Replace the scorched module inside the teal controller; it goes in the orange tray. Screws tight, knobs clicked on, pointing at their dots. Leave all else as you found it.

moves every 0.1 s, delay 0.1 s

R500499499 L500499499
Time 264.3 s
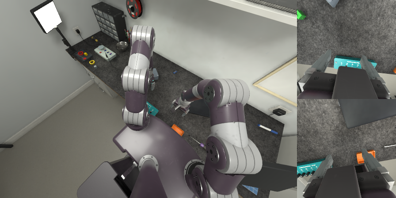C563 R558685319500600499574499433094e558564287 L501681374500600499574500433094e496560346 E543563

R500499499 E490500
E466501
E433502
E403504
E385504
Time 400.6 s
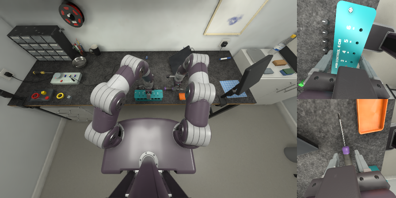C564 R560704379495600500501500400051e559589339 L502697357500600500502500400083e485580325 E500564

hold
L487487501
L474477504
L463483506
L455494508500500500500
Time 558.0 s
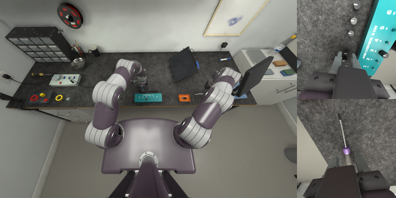C564 R635704366514599500498500600051e596599326 L488707374500600500502500400030e475594333 E500564

L499519498500499500500
L499511499
L499504499
hold
hold
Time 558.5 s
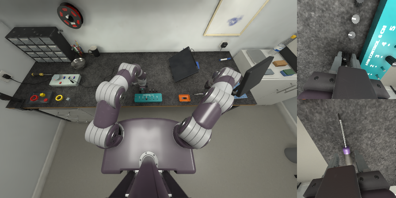C564 R635704366514599500498500600051e596599325 L488713374500600500503500400030e475599334 E500564

L499499500501500499470
hold
L499499499500500500500
hold
hold
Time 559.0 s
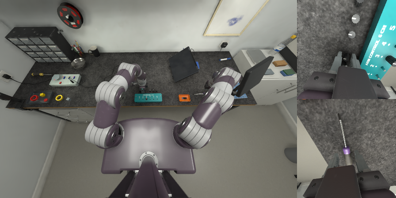C564 R635704366514599500498500600051e596599325 L488713374500600500503500400018e475599334 E500564

hold
L500497499
L500484499
L499471498
L499466492
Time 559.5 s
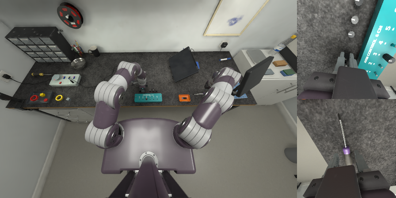C564 R635704366514599500498500600051e596599325 L488706373500600501503501400016e475593333 E500564

L499469484
L500480470
L501493456499501500500
L501499451
L500501454
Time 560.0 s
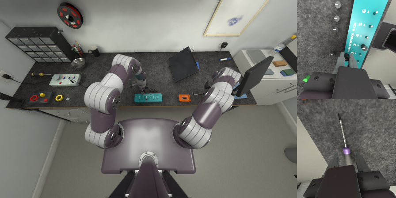C564 R635704366514599500498500600051e596599326 L489697356500600501502501400016e476579324 E500564

L499506470
L499509486
L499507495
hold
hold
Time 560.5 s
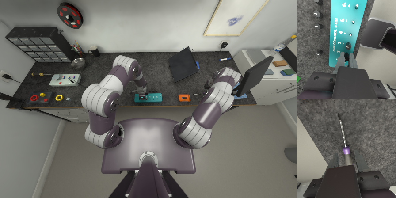C564 R635704366514599500498500600051e596599325 L489701348500600500502500400016e478579322 E500564

hold
hold
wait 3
L499500499500499500500
L498501499
L498502499500499500500
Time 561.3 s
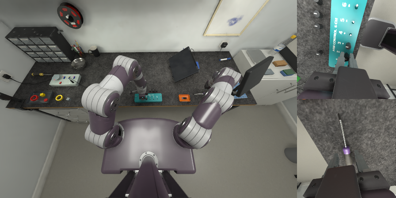C564 R635704366514599500498500600051e596599326 L489701348500600500503500400016e477579323 E500564

L499502499
L499503499
L499503499
hold
L499500499
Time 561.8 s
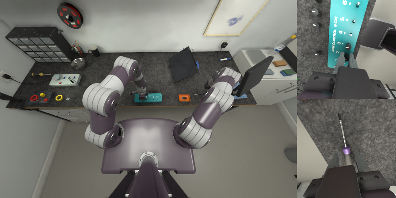C564 R635704366514599500498500600051e596599326 L489703348500600500504500400016e478581323 E500564

hold
hold
L500503499
L500507499
L499508499
L499507499
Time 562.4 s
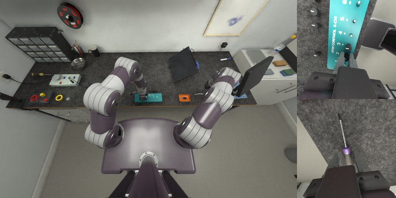C564 R635704366514599500498500600051e596599326 L489704348500600500504500400016e478582324 E500564

L499510499
L499512499
hold
L498508499
hold
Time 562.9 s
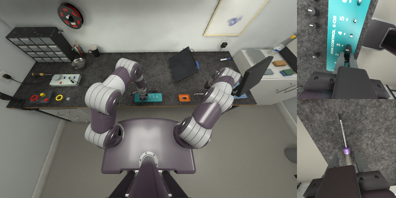C564 R635704367514599500498500600051e596599326 L489706348500600500504500400017e478584325 E500564

hold
hold
L499501499
L499497499
L499496499
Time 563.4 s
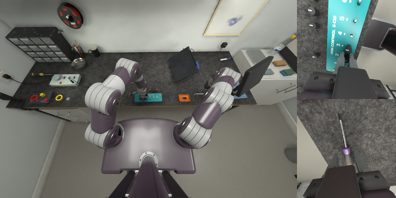C564 R635704367514599500498500600051e596599326 L489706348500600500504500400016e478583324 E500564

hold
hold
L500498499
hold
hold
L499500499
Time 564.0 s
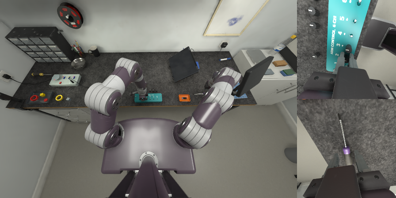C564 R635704366514599500498500600051e596599326 L489706348500600500504500400016e478583324 E500564

L499502499500500500514
hold
hold
hold
L499497499
L499484499
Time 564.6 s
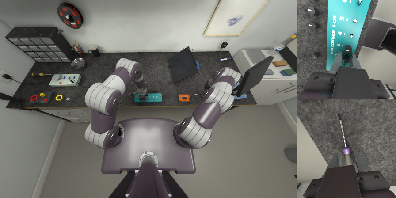C564 R635704366514599500498500600051e596599326 L489706348499600500504500400030e478583324 E500564

L499471501
L494474515
L488483531
L485491543500501500500
L484498546
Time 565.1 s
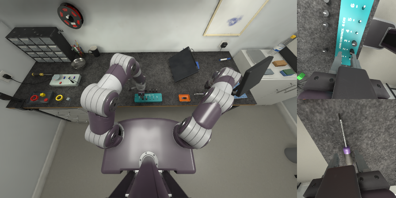C564 R635703367514599500498500600051e596599326 L486695358500600500503500400030e473578326 E500564

L485506540
L488513531501501500500
L493520517
L498522504
L500514500
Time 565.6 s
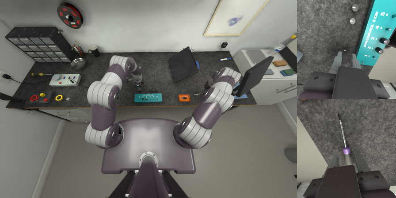C564 R635704366514599500498500600051e596599325 L480702374500600499502499400030e470590333 E500564

hold
L499500499
hold
hold
hold
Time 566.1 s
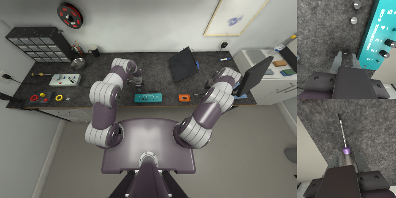C564 R635704366514599500498500600051e596599325 L480705374500600500502500400030e470591333 E500564

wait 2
L499510499500499500500
L499521498
L499519498
L500510499
L500504499
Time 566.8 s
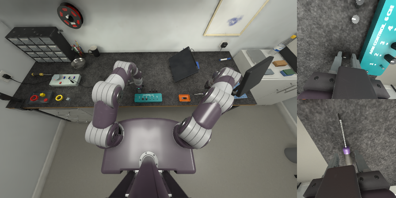C564 R635704366514599500498500600051e596599325 L480712374500600500503500400030e470598335 E500564

hold
hold
L499499499500500500470
hold
hold
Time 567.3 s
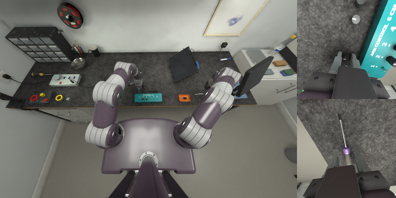C564 R635704366514599500498500600051e596599326 L480713374500600500503500400016e470598335 E500564

hold
L499497499
L499484499
L499470498
L499466492
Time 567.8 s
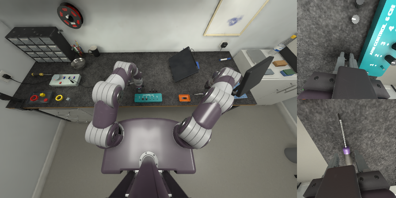C564 R635704366514599500498500600051e596599325 L480708374500600500503500400016e470592333 E500564

L500469484
L500481469
L500492456
L501499451
L501501453499501500500
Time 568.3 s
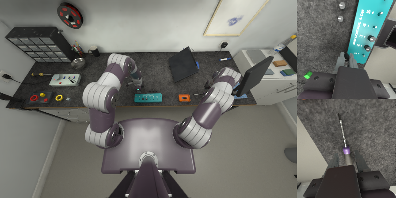C564 R635704366514599500498500600051e596599326 L481697359500600501503501400016e471578325 E500564

L500505469
L499509486
L499507495
hold
hold
